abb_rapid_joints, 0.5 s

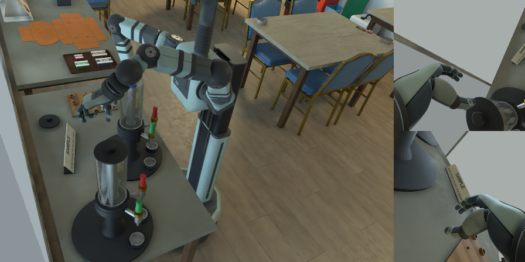R joints 107 43 -23 123 -63 24 -95, 366 -305 829, 17 9 -98, 89 40 20, 44, tips 13 11 104, 20 67 106, 5 67 105, -8 34 55. L joints 153 30 36 69 51 -46 -63, 573 270 1286, -1 0 -100, -93 37 1, 55, tips 13 -5 104, 20 -73 105, 6 -73 106, -8 -34 55. Torso joints 773. Base. Camera 745 1011 1939, -45 -60 -66, -87 47 16
T_ROB_R: MoveAbsJ [107.4,43.3,-22.9,122.7,-63.3,23.6,-95.4], vmax, fine, tool0;
T_ROB_R: g_MoveTo 43.8;
T_ROB_R: Set_thumb [12.5,11.0,104.4];
T_ROB_R: Set_index [19.6,67.4,105.5];
T_ROB_R: Set_middle [5.3,67.4,105.3];
T_ROB_R: Set_ring [-8.4,34.1,55.0];
T_ROB_L: MoveAbsJ [153.1,30.1,36.4,69.4,50.6,-45.8,-63.5], vmax, fine, tool0;
T_ROB_L: g_MoveTo 55.0;
T_ROB_L: Set_thumb [12.7,-5.2,104.5];
T_ROB_L: Set_index [20.2,-72.8,105.4];
T_ROB_L: Set_middle [5.7,-72.9,105.6];
T_ROB_L: Set_ring [-8.4,-33.8,55.4];
Set_torso [773.1];
Set_base [0.0,0.0,0.0];

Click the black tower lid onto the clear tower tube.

T_ROB_R: MoveAbsJ [107.4,43.3,-22.8,122.7,-63.3,23.7,-95.4], vmax, fine, tool0;
T_ROB_R: g_MoveTo 44.0;
T_ROB_R: Set_thumb [12.6,11.2,104.4];
T_ROB_R: Set_index [19.6,67.1,105.5];
T_ROB_R: Set_middle [5.3,67.0,105.2];
T_ROB_R: Set_ring [-8.4,34.0,54.4];
T_ROB_L: MoveAbsJ [153.1,30.1,36.4,69.3,50.6,-45.8,-63.5], vmax, fine, tool0;
T_ROB_L: g_MoveTo 55.5;
T_ROB_L: Set_thumb [12.6,-5.3,104.5];
T_ROB_L: Set_index [20.1,-72.8,105.4];
T_ROB_L: Set_middle [5.6,-73.0,105.6];
T_ROB_L: Set_ring [-8.4,-34.0,55.0];
Set_base [17.4,-17.3,0.0];
